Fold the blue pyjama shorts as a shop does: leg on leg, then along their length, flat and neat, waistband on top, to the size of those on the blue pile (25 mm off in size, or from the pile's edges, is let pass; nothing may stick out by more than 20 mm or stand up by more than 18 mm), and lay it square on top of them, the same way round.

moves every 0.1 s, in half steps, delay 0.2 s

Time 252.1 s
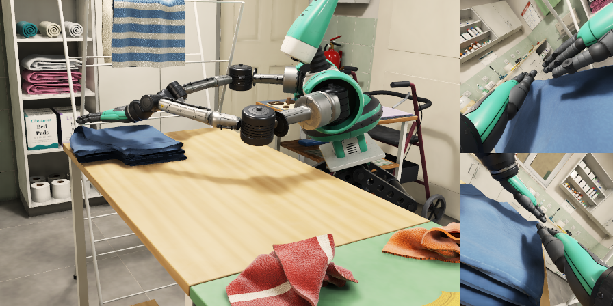C517 R419611670460589478423455455028t555604574i526641600m504653602r483645597l460623585e512574756 L404611641464592515586539468030t556396574i527356596m504347602r482355597l460377585e520583595

L494502505501504502500t501500500e494496508
hold
Lt499500500
L501500502t501500500
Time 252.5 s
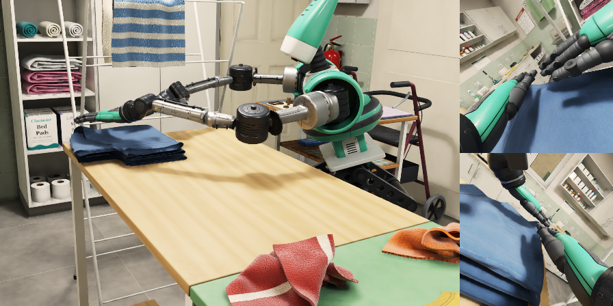C517 R420611671460589478424454455028t555604574i526641600m504653602r483645597l460623585e513574757 L402612643464592517584540464030t556396574i527356596m504347602r482355597l460377585e518583598

Lt499500500
R504500502500502500500 L500502503
R511500501499506498500 L497506503
R515502502499508498500 L495512504502500499500
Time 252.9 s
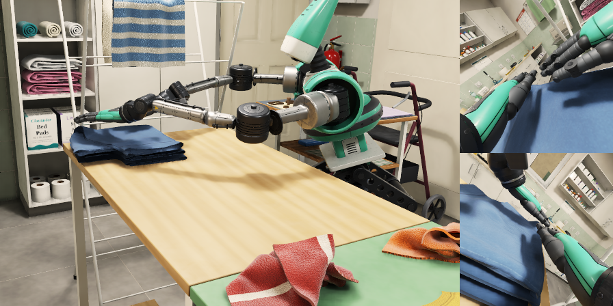C517 R420611671460589478423454455028t555604574i526641600m504653602r483645597l460623585e513574758 L402612643464592517584540464030t555396574i527356596m504347602r482355597l460377585e518583599

R520502504500508500500 L494514505503500500500
R522502504498510501500 L494516505
R524502503498512501500 L492516507
R524502503498512501500 L492516507
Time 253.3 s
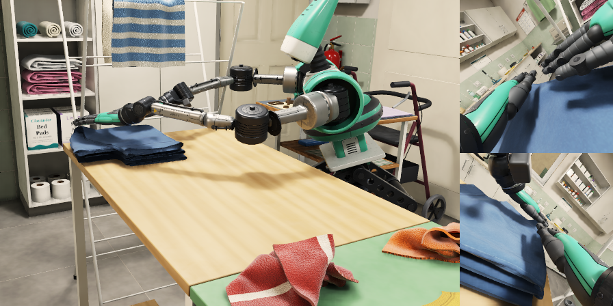C517 R424612671458589480421454460028t555604574i526641600m504653602r483645597l460623585e513576760 L400615644464592518584540464030t555396574i527356596m504347602r482355597l460377585e517584600

R521502503500512500500 L492518507
R521502503500512500500e501498504 L492518507
R521502503500510500500 L491516508
R518500503500510500500 L491512508
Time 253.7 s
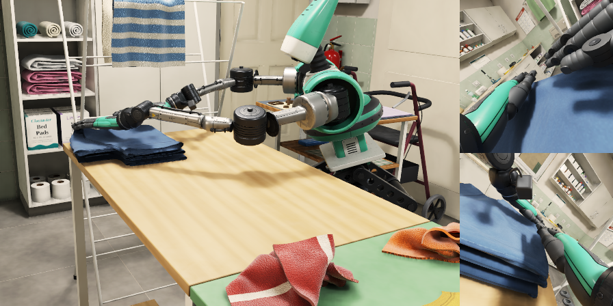C517 R428612672456588483418453468028t555604574i526641600m504653602r483645597l460623585e514577762 L399619646464592518584540464030t555396574i527356596m504347602r482355597l460377585e516586603

R517500501499510498500 L492512507
R514500501500508500500 L495510504
L498506501
R503500500
